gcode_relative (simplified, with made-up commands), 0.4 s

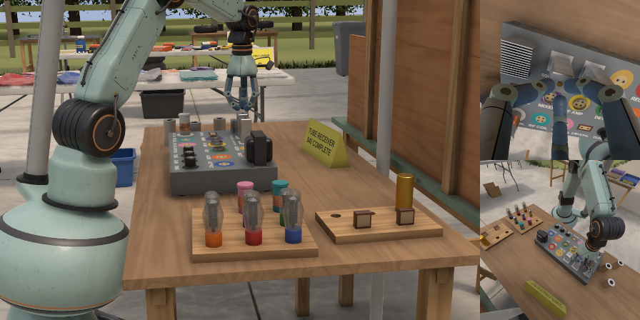R 483 203 159, -1 0 -100, -61 -79 1, 14, tips 0 -16 145, 12 7 145, -13 8 145. Base. Camera -421 -1279 459, 50 83 -26, 85 -52 -2

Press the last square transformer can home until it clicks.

G91 G1 X0.0 Y0.1 Z-5.6 A0.0 B0.0 C0.0 S4.5
M100 (thumb) 0.0 -0.4 0.2
M100 (index) -1.0 -0.8 -0.2
M100 (middle) 1.5 -0.5 0.2
